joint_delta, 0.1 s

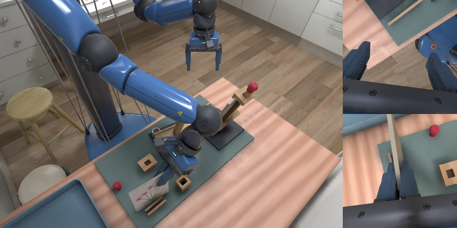R joints -8 35 46 -33 -100 -61, 573 -271 943, -22 -57 -79, -93 36 0, 10. L joints -11 4 115 1 -112 131, 455 142 1020, 11 -3 -99, -86 -50 -8, 94. Torso joints 817. Base. Camera 742 -450 1542, -37 51 -78, 81 59 0

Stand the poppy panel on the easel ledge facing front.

R498476597490448467491 L500499501500500500500 B500500500
